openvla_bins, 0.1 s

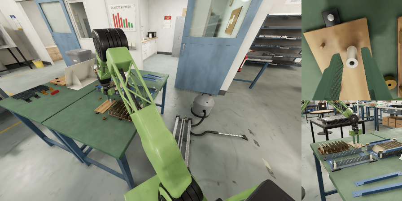R -395 0 994, 0 80 60, 94 20 -26, 30. Base. Camera 628, 0 -80 -60

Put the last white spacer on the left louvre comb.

128 128 128 128 128 128 0 128 128 128
